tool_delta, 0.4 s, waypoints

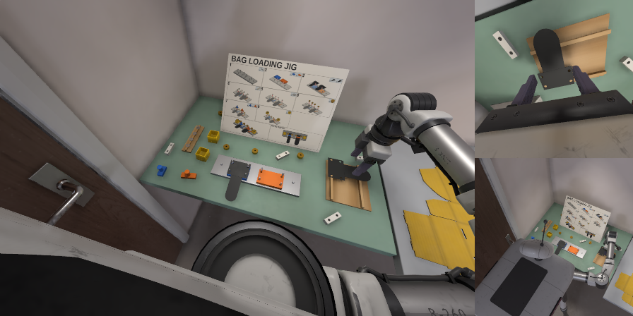R 399 481 335, -1 100 0, -32 -1 -95, 71. Base. Camera 1375, 0 81 59, 100 0 0

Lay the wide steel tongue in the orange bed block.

R504497555500501498500 B500500500
